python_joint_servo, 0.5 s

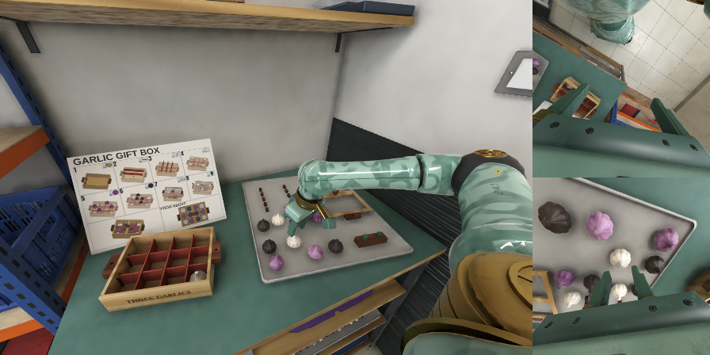R joints 95 84 -98 118 99 -81 59, 437 -411 82, 21 0 -98, -2 100 0, 36. L joints 139 41 -77 117 -95 136 -144, 311 155 417, 0 0 -100, 0 100 0, 110. Torso joints 278. Base. Head -40 32. Camera 159 -58 535, 65 -55 -53, -65 -76 0
right.servo_j([1.657, 1.459, -1.717, 2.055, 1.725, -1.414, 1.033])
right.gripper.move(0.036)
left.servo_j([2.422, 0.710, -1.346, 2.044, -1.667, 2.377, -2.512])
left.gripper.move(0.110)
torso.move(0.278)
base.move(0.000, 0.000, 0.000)
head.move(-0.701, 0.555)

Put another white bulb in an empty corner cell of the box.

right.servo_j([1.597, 1.442, -1.740, 2.011, 1.653, -1.319, 0.991])
right.gripper.move(0.024)
